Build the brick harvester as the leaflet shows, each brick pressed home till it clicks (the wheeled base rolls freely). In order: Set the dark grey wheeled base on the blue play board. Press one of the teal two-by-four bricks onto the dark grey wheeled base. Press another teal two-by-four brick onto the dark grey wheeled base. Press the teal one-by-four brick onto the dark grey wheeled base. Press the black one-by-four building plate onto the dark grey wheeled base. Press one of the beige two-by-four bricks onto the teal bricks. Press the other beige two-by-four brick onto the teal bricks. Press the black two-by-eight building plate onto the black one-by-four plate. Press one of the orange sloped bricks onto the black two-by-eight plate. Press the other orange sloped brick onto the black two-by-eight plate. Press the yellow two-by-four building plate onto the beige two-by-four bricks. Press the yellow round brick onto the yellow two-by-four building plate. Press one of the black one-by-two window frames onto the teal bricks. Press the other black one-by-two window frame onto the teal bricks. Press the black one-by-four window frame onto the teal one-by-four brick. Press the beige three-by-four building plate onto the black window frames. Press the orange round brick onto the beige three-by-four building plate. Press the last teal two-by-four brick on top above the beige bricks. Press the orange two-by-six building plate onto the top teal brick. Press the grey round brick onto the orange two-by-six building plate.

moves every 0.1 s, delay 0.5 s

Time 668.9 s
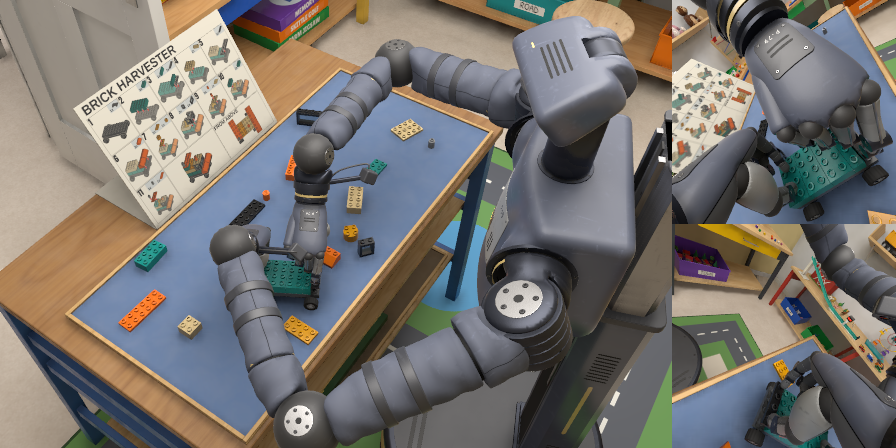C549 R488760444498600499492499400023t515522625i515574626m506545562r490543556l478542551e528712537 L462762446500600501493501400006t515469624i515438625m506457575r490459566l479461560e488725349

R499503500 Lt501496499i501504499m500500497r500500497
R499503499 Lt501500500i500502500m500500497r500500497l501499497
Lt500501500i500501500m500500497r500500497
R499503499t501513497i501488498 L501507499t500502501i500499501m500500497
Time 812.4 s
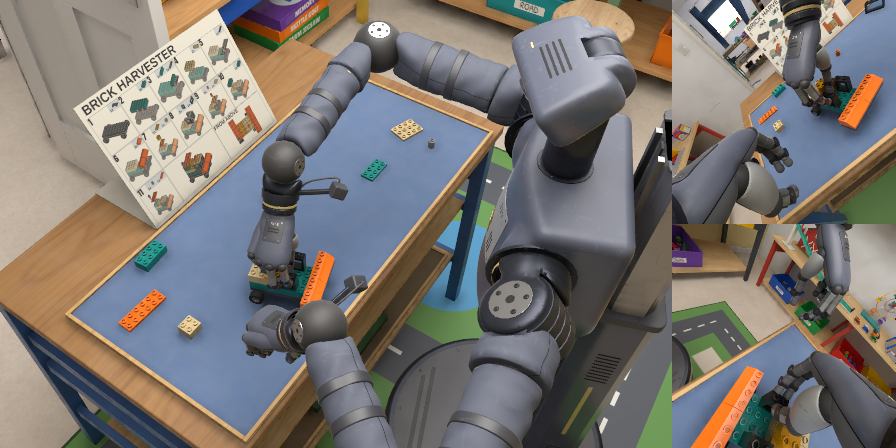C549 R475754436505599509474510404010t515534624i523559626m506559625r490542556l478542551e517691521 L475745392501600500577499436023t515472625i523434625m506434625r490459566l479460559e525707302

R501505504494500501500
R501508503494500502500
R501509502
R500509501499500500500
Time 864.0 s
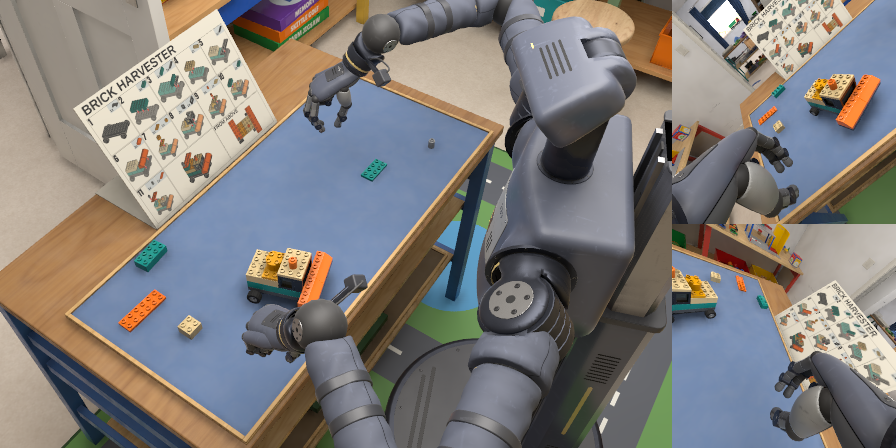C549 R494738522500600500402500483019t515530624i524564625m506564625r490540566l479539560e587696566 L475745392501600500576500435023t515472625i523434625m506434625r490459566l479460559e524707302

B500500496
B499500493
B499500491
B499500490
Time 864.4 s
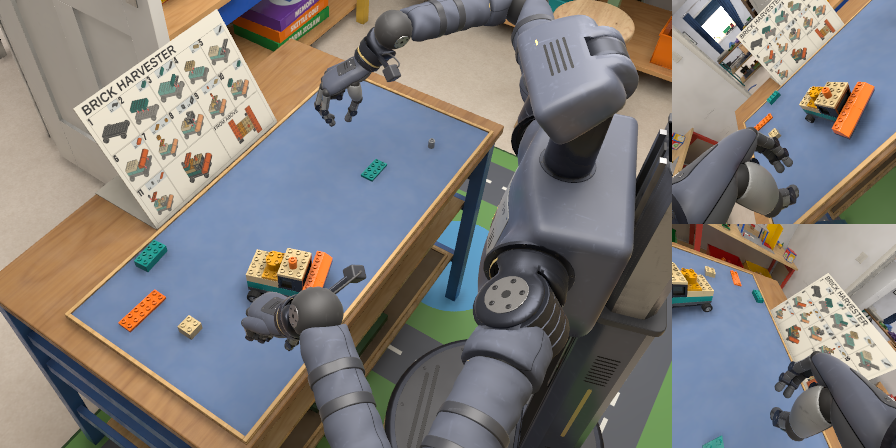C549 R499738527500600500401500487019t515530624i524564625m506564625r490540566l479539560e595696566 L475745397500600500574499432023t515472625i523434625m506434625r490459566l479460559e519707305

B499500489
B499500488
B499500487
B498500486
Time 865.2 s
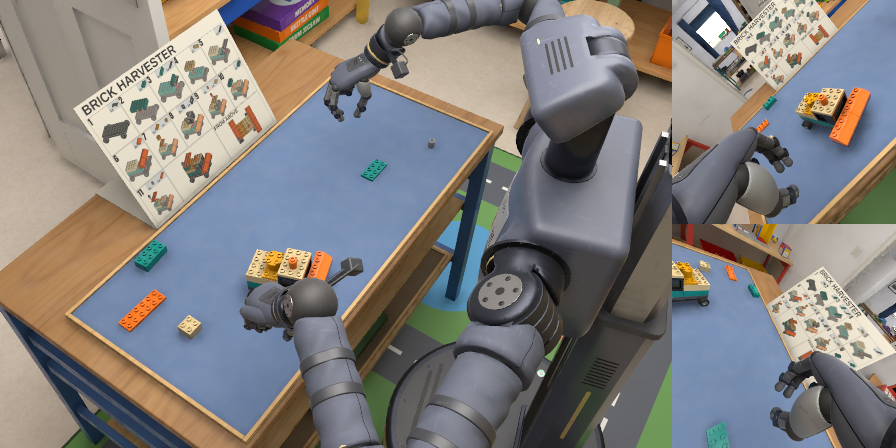C549 R505738531500600500400500492019t515530624i524564625m506564625r490540566l479539560e601696566 L474745403501600500570499429023t515472625i523434625m506434625r490459566l479460559e515707308

B498500482
B498500483
B498500483
B498500483
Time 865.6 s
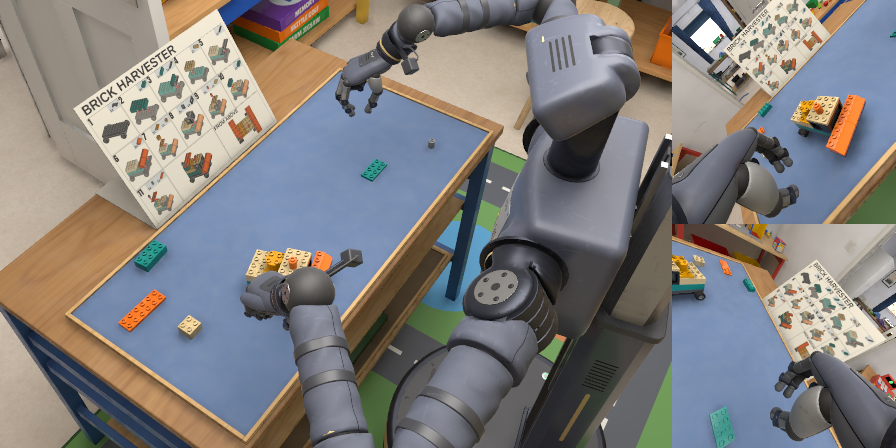C549 R511738535500600500400500496019t515530624i524564625m506564625r490540566l479539560e609696565 L474745408501600500567499425023t515472625i523434625m506434625r490459566l479460559e510707312

B499500483
B499500484
B499500485
B498500486
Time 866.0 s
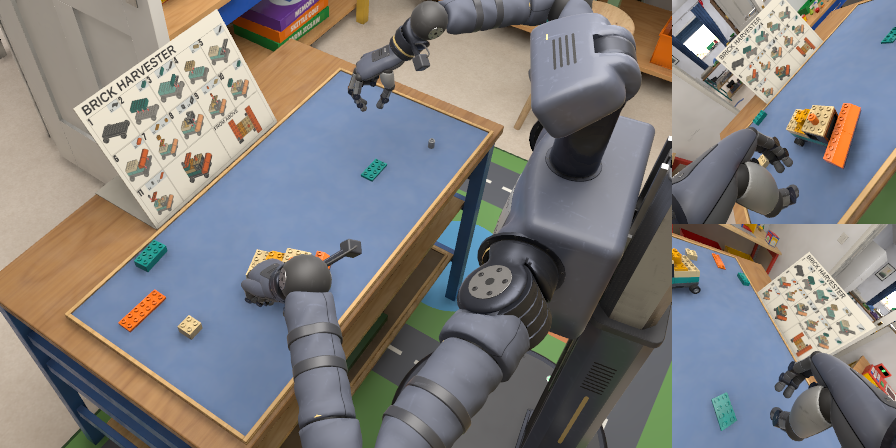C549 R517738539500600500400500502019t515530624i524564625m506564625r490540566l479539560e617696564 L474745415500600500563500422023t515472625i523434625m506434625r490459566l479460559e505707316

B498500487
B499500488
B499500489
B499500491
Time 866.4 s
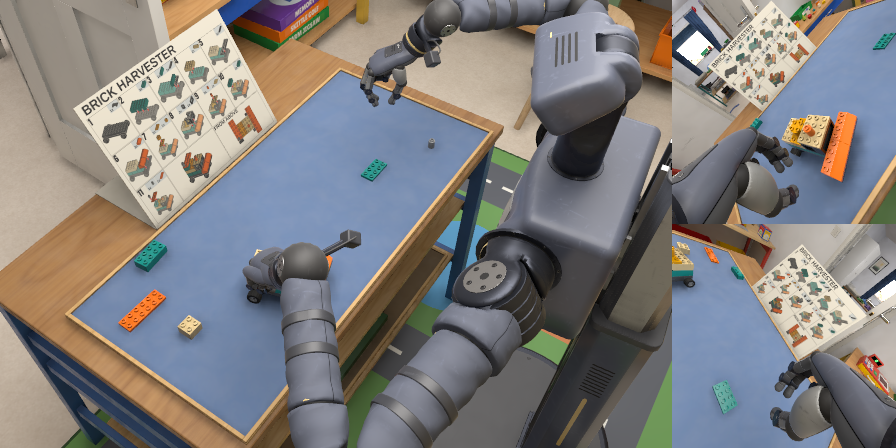C549 R524738542500600500400500507019t515530624i524564625m506564625r490540566l479539560e625696562 L474745421501600500558499419023t515472625i523434625m506434625r490459566l479460559e500707321

B499500492
B500500494
B500500495
B500500497
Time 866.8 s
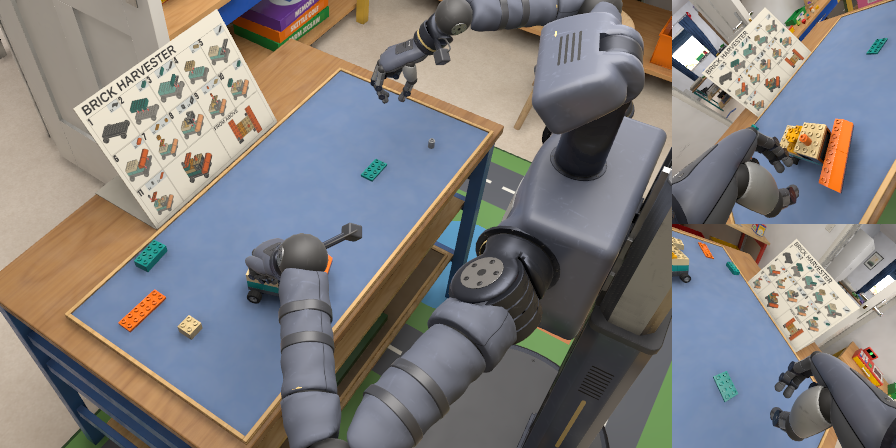C549 R529738545500600500401500511019t515530624i524564625m506564625r490540566l479539560e631696561 L475745425500600500555500417023t515472625i523434625m506434625r490459566l479460559e496707325

hold
hold
B500500499
hold
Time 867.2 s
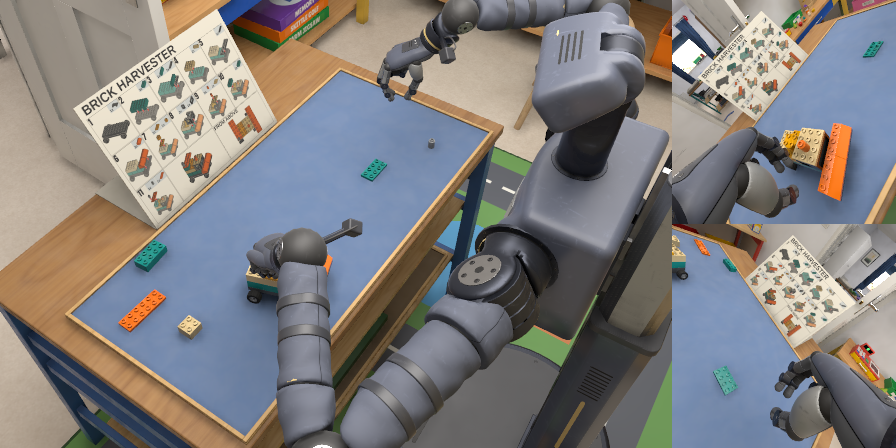C549 R532738546500600500401500513019t515530624i524564625m506564625r490540566l479539560e635696560 L475745428500600500553500415023t515472625i523434625m506434625r490459566l479460559e494707327

B499500498
B499500497
B500500497
B500500497
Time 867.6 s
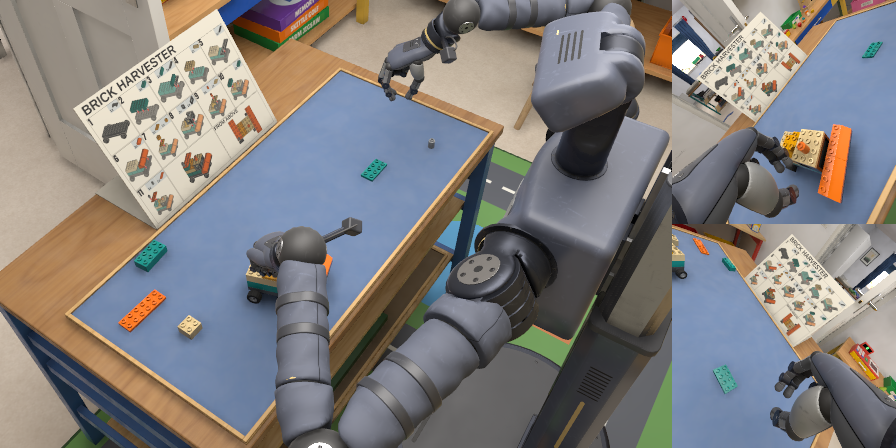C549 R533738546500600500401500513019t515530624i524564625m506564625r490540566l479539560e635696560 L475745428500600500553499415023t515472625i523434625m506434625r490459566l479460559e494707328

B500500496
B499500495
B499500494
B499500494
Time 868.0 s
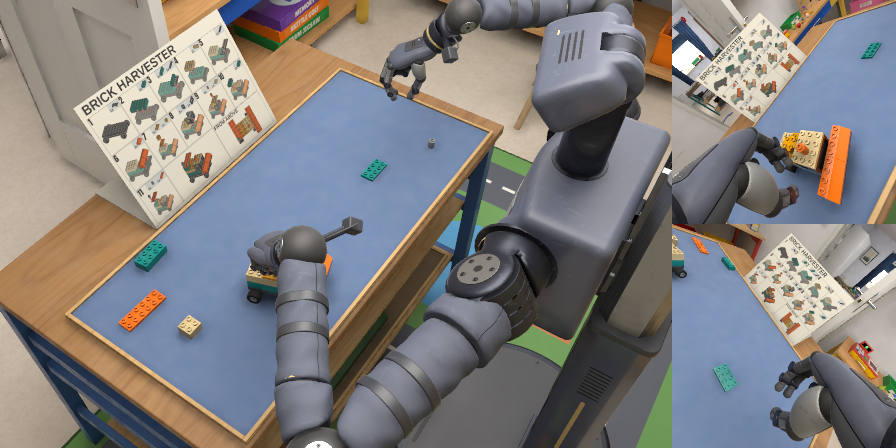C549 R534738547500600500401500514019t515530624i524564625m506564625r490540566l479539560e636696559 L475745429500600500552500415023t515472625i523434625m506434625r490459566l479460559e493707328

B500500494
B500500494
B499500493
B499500492
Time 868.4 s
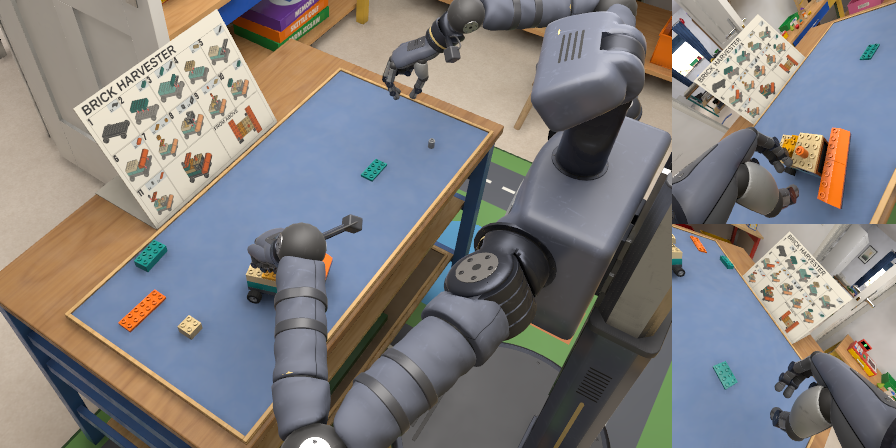C549 R535738547500600500401500515019t515530624i524564625m506564625r490540566l479539560e638696559 L475745431501600500551499414023t515472625i523434625m506434625r490459566l479460559e492707329

B499500492
B499500492
B499500492
B500500492
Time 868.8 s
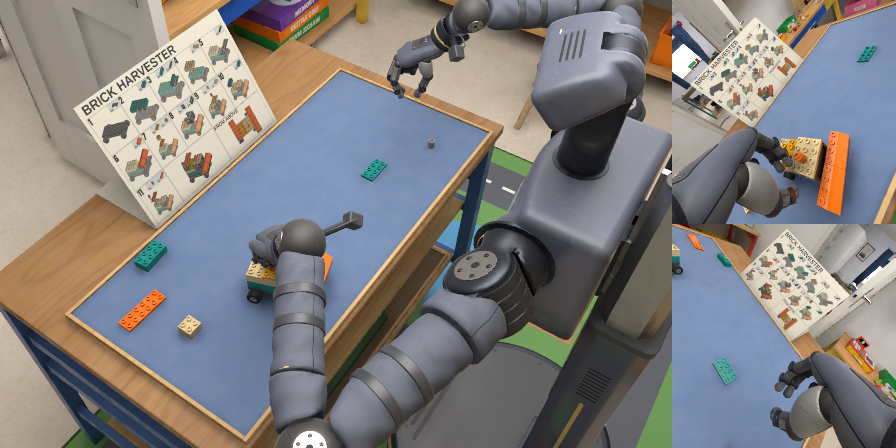C549 R538738548500600500402500517019t515530624i524564625m506564625r490540566l479539560e641696558 L475745433500600500550499413023t515472625i523434625m506434625r490459566l479460559e491707331

B500500492
B499500492
B499500491
B499500491
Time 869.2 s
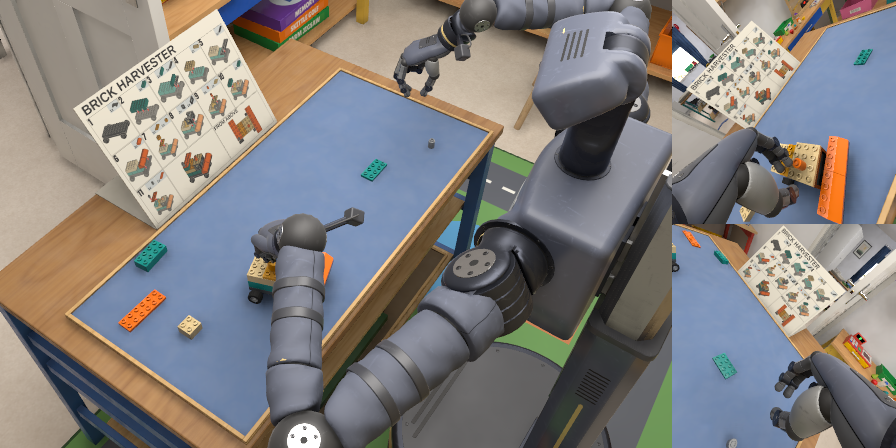C549 R541738550500600500402500520019t515530624i524564625m506564625r490540566l479539560e644696556 L476745436500600500547499412023t515472625i523434625m506434625r490459566l479460559e489707334

B499500491
B499500491
B499500491
B499500492
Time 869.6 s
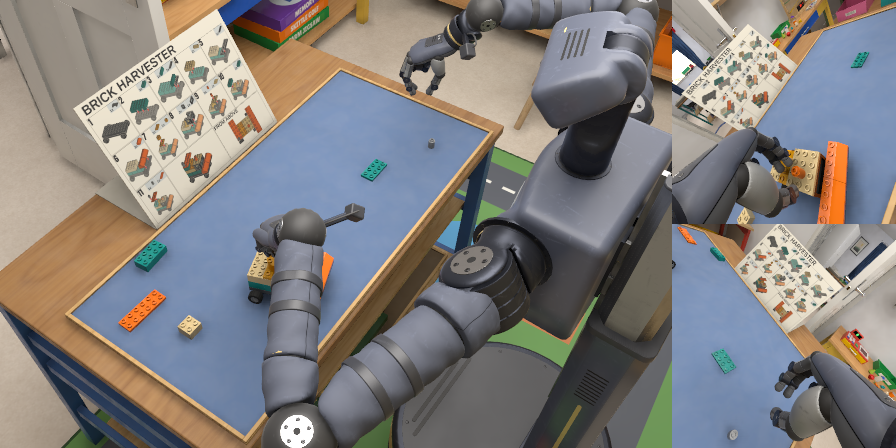C549 R545738551500600500402500522019t515530624i524564625m506564625r490540566l479539560e648696555 L477745438500600500545499411023t515472625i523434625m506434625r490459566l479460559e487707336

B499500492
B499500492
B499500492
B500500492
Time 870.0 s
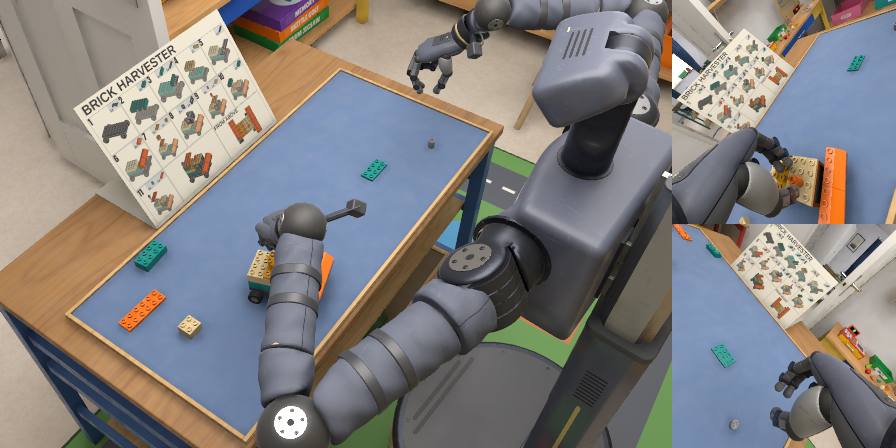C549 R549738552500600500403500525019t515530624i524564625m506564625r490540566l479539560e652696553 L478745442500600500543499410023t515472625i523434625m506434625r490459566l479460559e485707339

B500500492
B499500493
B499500493
B499500494
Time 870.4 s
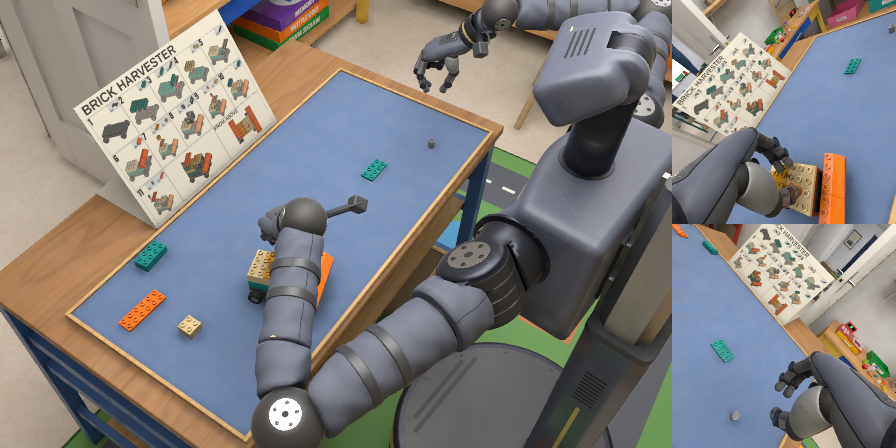C549 R552738553500600500404500527019t515530624i524564625m506564625r490540566l479539560e656696552 L478745444500600500540499409023t515472625i523434625m506434625r490459566l479460559e483707342

B499500494
B500500494
B500500495
B500500496
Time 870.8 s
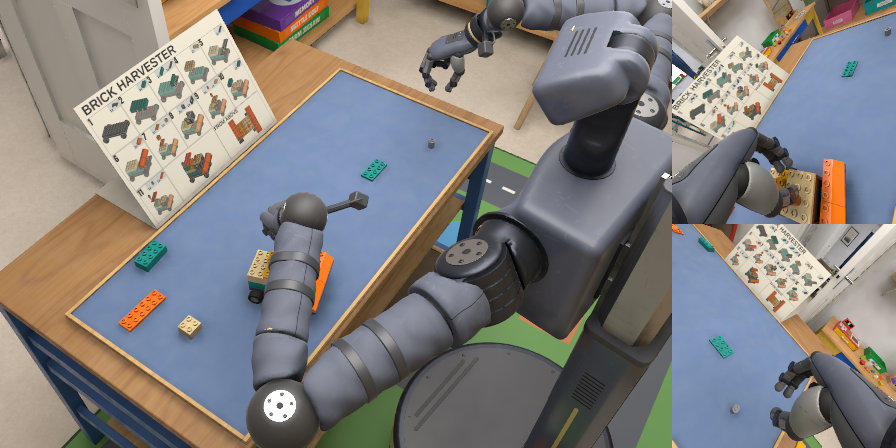C549 R556738554500600500404500530019t515530624i524564625m506564625r490540566l479539560e659696550 L479745447500600500538499408023t515472625i523434625m506434625r490459566l479460559e481707344

B499500496
B499500496
B500500497
B500500498
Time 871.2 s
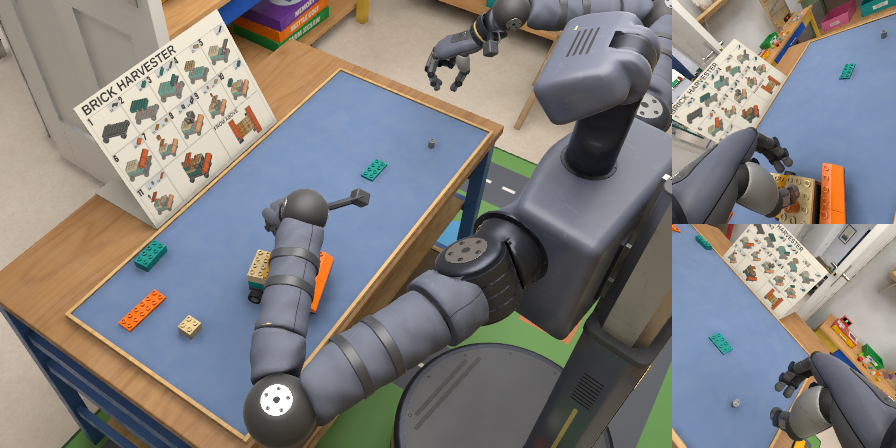C549 R558738554500600500405500531019t515530624i524564625m506564625r490540566l479539560e662696549 L480745449500600500537500407023t515472625i523434625m506434625r490459566l479460559e480707346

hold
B500500499
hold
B499500493
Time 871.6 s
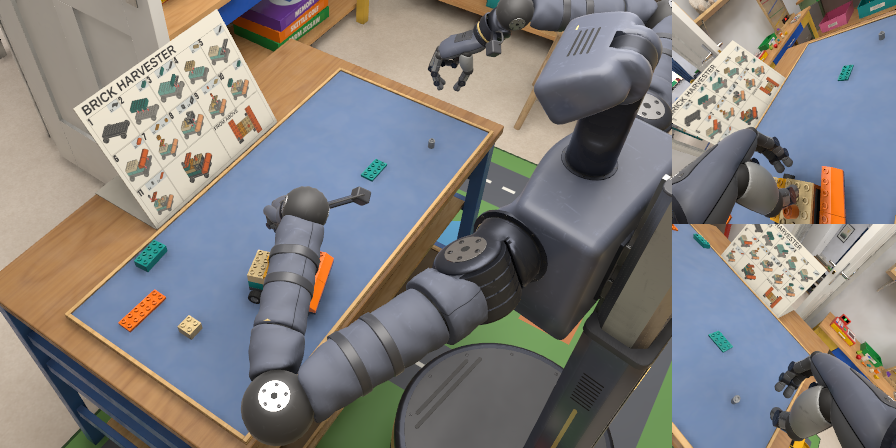C549 R560738555500600500405500532019t515530624i524564625m506564625r490540566l479539560e663696548 L480745450500600500536500407023t515472625i523434625m506434625r490459566l479460559e479707348

B498500480
R501501500 B497500469
L501500501 B497500472
B499500486
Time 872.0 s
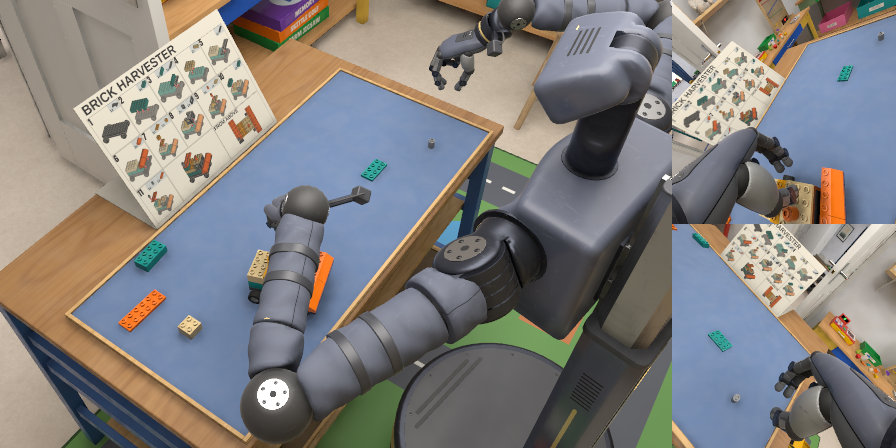C549 R561738555500600500406500533019t515530624i524564625m506564625r490540566l479539560e664696548 L481745451500600500535500406023t515472625i523434625m506434625r490459566l479460559e479707348

R499501499 L499501499
hold
hold
hold
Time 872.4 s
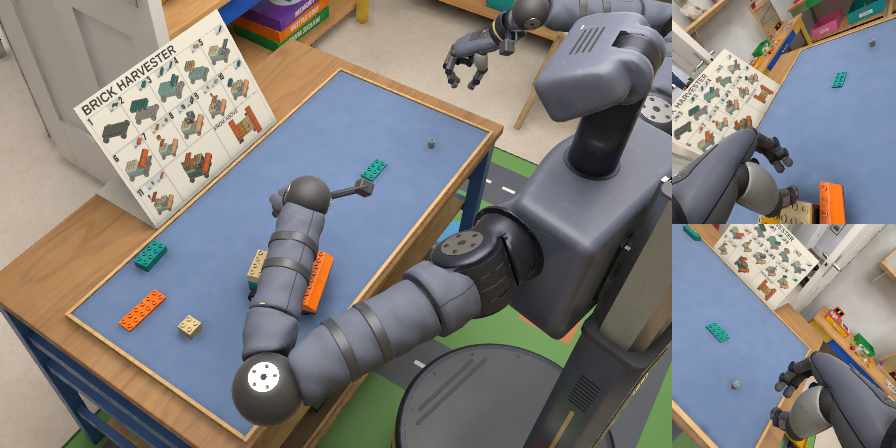C549 R570738557500600500408500539019t515530624i524564625m506564625r490540566l479539560e671696543 L483745458500600500529499404023t515472625i523434625m506434625r490459566l479460559e476707354

hold
L500502500
hold
hold
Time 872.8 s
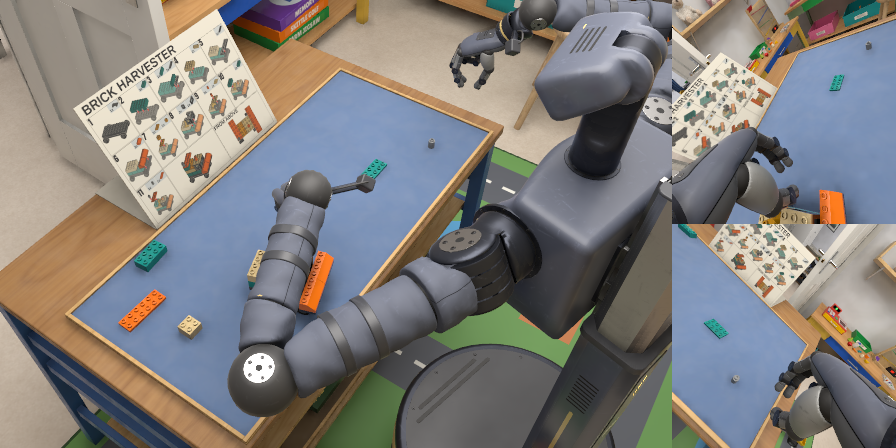C549 R572738557500600500408500540019t515530624i524564625m506564625r490540566l479539560e674696541 L483745459500600500528499404023t515472625i523434625m506434625r490459566l479460559e474707357

R500501500
hold
R500501500 Lt500504501i500494502m500503498
Lt500516502i498481503m499515486
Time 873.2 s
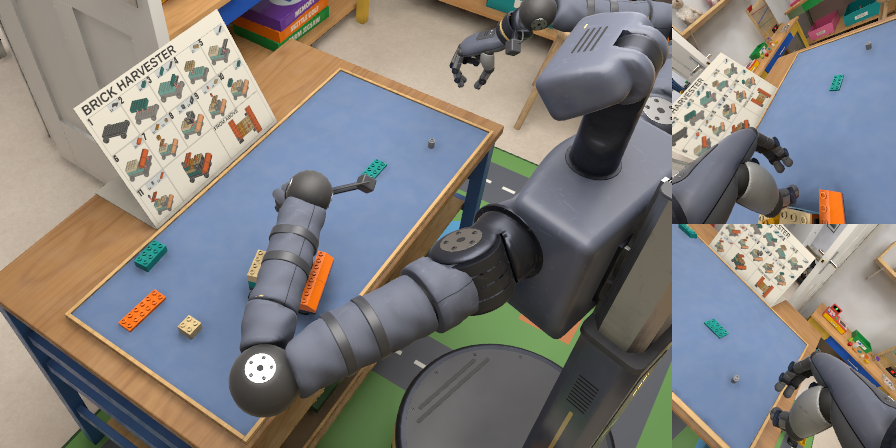C549 R572738557500600500408500540019t515530624i524564625m506564625r490540566l479539560e674696541 L484745459500600500528499404023t515472625i523434625m506434625r490459566l479460559e474707357

Lt500530501i496471501m499523467
Lt500533498i496468497m500518456
Lt500525496i494478496m501507469
Li495489497m501501485
Lm500500495
Lm500499496
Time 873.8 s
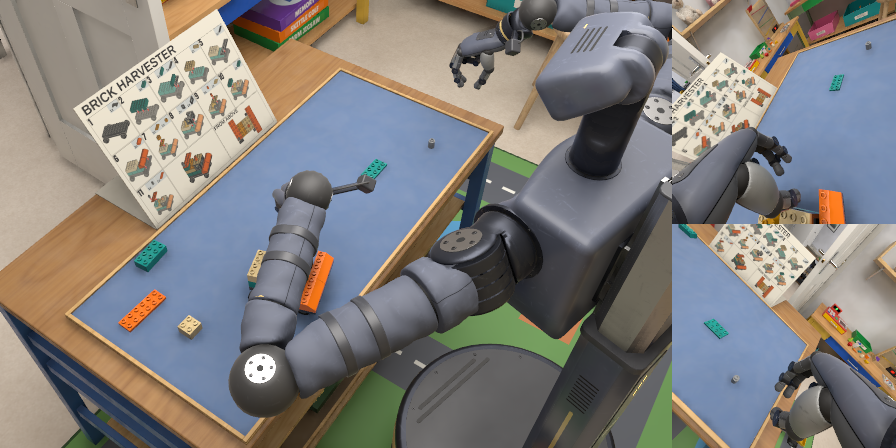C549 R572738557500600500408500540019t515530624i524564625m506564625r490540566l479539560e674696541 L484745459500600500528499404033t515482626i523422628m506445616r490459566l479460559e474707357

L499501500500499500500t500491501i499504501
L491502500500492500500t500483502i500512502
L481503501500484500500t500484501
L468503502500474500500t500487500i500513500
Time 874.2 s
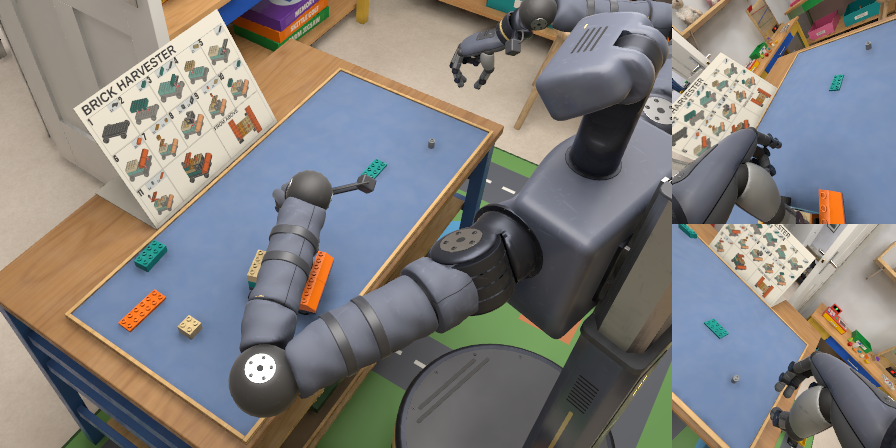C549 R572738557500600500408500540019t515530624i524564625m506564625r490540566l479539560e674696541 L484745459500600500528499404070t515511623i516394624m506458578r490459566l479460559e474707357

L458504502500465500500t500489500i500511500
L452504503500460501500t500493500i500511500
L449504503500457501500t500493500i500511500
L447505504500456501500t500496500i500504500
